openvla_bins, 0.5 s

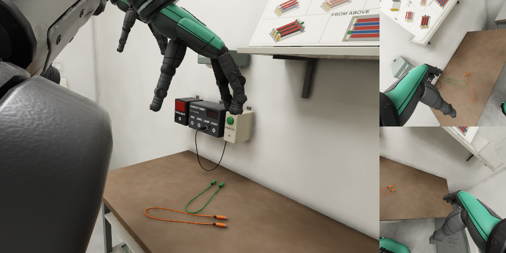R 8 -34 373, -5 96 27, 98 -1 20, 96, tips 15 -12 123, 21 106 124, 4 106 125, -13 107 122, -28 104 102. L -132 -215 676, -5 96 27, -98 1 -20, 96, tips 15 12 123, 21 -106 124, 4 -106 125, -13 -107 122, -28 -104 102. Base. Camera 531, 5 -96 -27

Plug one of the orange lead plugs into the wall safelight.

128 128 128 128 128 128 255 128 128 128 128 128 128 128 128 128 128 128 128 128 128 128 128 128 128 128 128 128 255 128 128 128 128 128 128 128 128 128 128 128 128 128 128 128 77 195 87
